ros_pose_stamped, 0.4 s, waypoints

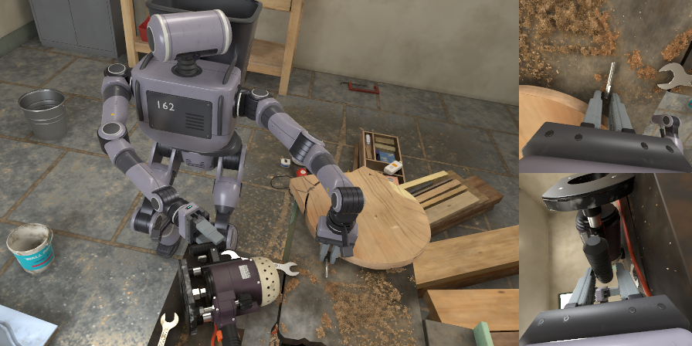R 618 254 58, 55 84 0, 1 -1 -100, 39. L 545 537 12, 1 -1 -100, 1 -100 1, 18. Camera 1212 387 830, -75 -7 -65, -17 98 10
right_pose: {position: {x: 0.6177, y: 0.2541, z: 0.0582}, orientation: {x: -0.679, y: 0.199, z: -0.206, w: 0.676}}
right_gripper: {position: 0.0386}
left_pose: {position: {x: 0.5451, y: 0.5366, z: 0.0123}, orientation: {x: 1.000, y: 0.004, z: 0.003, w: 0.005}}
left_gripper: {position: 0.0176}

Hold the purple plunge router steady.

right_pose: {position: {x: 0.6176, y: 0.2542, z: 0.0583}, orientation: {x: -0.679, y: 0.199, z: -0.206, w: 0.676}}
right_gripper: {position: 0.0000}
left_pose: {position: {x: 0.5451, y: 0.5367, z: 0.0113}, orientation: {x: 1.000, y: 0.004, z: 0.004, w: 0.005}}
left_gripper: {position: 0.0054}
